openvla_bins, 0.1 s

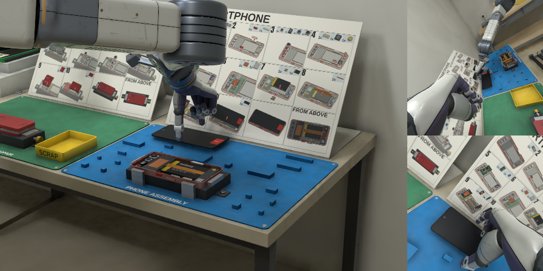R -28 -19 1509, 1 93 38, 48 -34 81, 59, tips 15 -3 124, 15 97 125, 6 44 74, -10 40 66, -22 39 60. L -339 -266 1526, 19 95 25, -93 9 35, 0, tips 14 -39 123, 22 -48 125, 4 -49 124, -12 -51 122, -28 -53 110. Base. Camera 561, -1 -93 -36

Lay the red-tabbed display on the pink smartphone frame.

128 129 130 129 132 129 156 128 128 128 128 128 128 128 128 128 128 128 128 128 128 128 128 128 128 128 128 128 0 128 128 128 128 128 128 128 128 128 128 128 128 128 128 128 128 128 128
